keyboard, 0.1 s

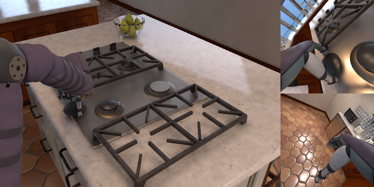R 159 407 8, 0 100 0, 98 0 -21, 114, tips 15 -24 137, 21 109 141, 4 109 141, -13 110 136, -28 111 118. L -267 607 834, -6 100 -3, 50 0 -87, 85, tips 15 9 140, 24 -91 141, 6 -91 140, -10 -36 58, -23 -36 51. Camera 635, -1 55 83, 100 2 0

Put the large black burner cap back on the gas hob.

L> d4 r5 w2 x15
